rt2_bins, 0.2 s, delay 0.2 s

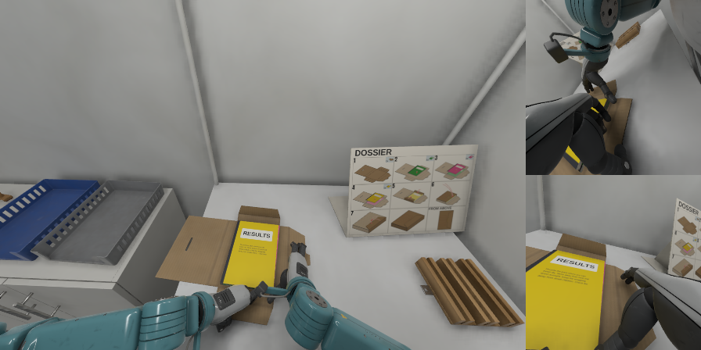R 383 -53 853, 26 34 -91, 87 -48 8, 96, tips 15 -36 106, 21 130 107, 4 130 108. L 281 59 854, 5 -7 -100, -62 78 -9, 30, tips 16 -15 107, 16 -78 108, 6 -43 74. Base. Camera 138 1 1421, 77 1 -64, 1 -100 0

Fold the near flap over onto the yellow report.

0 128 128 128 128 128 128 0 128 128 128 128 128 128 128 128 128 134 127 136 128 128 128 178 128 128 128 128 128 128 128 128 128 128 128 128
